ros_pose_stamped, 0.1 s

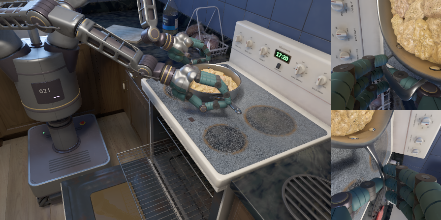R 849 689 714, 58 76 -31, 4 35 94, 3, tips 0 -21 232, 37 6 234, 0 10 235, -37 10 234. L 421 854 698, 7 89 -45, -3 -45 -89, 2, tips 0 13 231, 37 -7 232, 0 -17 234, -37 -4 231. Camera 1508 109 1270, -73 34 -59, 42 91 2
right_pose: {position: {x: 0.8491, y: 0.6890, z: 0.7140}, orientation: {x: 0.189, y: 0.786, z: 0.538, w: 0.237}}
right_gripper: {position: 0.0035}
right_thumb: {thumb_x: 0.0000, thumb_y: -0.0214, thumb_z: 0.2318}
right_index: {index_x: 0.0368, index_y: 0.0057, index_z: 0.2340}
right_middle: {middle_x: 0.0000, middle_y: 0.0104, middle_z: 0.2353}
right_ring: {ring_x: -0.0368, ring_y: 0.0103, ring_z: 0.2340}
left_pose: {position: {x: 0.4214, y: 0.8537, z: 0.6982}, orientation: {x: -0.851, y: 0.034, z: -0.023, w: 0.523}}
left_gripper: {position: 0.0023}
left_thumb: {thumb_x: 0.0000, thumb_y: 0.0131, thumb_z: 0.2305}
left_index: {index_x: 0.0368, index_y: -0.0071, index_z: 0.2320}
left_middle: {middle_x: 0.0000, middle_y: -0.0174, middle_z: 0.2345}
left_ring: {ring_x: -0.0368, ring_y: -0.0042, ring_z: 0.2312}

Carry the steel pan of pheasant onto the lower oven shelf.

right_pose: {position: {x: 0.8497, y: 0.6907, z: 0.7134}, orientation: {x: 0.190, y: 0.786, z: 0.538, w: 0.237}}
right_gripper: {position: 0.0044}
right_thumb: {thumb_x: 0.0000, thumb_y: -0.0224, thumb_z: 0.2318}
right_index: {index_x: 0.0369, index_y: 0.0056, index_z: 0.2327}
right_middle: {middle_x: 0.0000, middle_y: 0.0114, middle_z: 0.2353}
right_ring: {ring_x: -0.0369, ring_y: 0.0103, ring_z: 0.2330}
left_pose: {position: {x: 0.4213, y: 0.8538, z: 0.6984}, orientation: {x: -0.855, y: 0.032, z: -0.020, w: 0.517}}
left_gripper: {position: 0.0000}
left_thumb: {thumb_x: 0.0000, thumb_y: 0.0028, thumb_z: 0.2263}
left_index: {index_x: 0.0369, index_y: -0.0050, index_z: 0.2318}
left_middle: {middle_x: 0.0000, middle_y: -0.0034, middle_z: 0.2293}
left_ring: {ring_x: -0.0369, ring_y: -0.0046, ring_z: 0.2314}
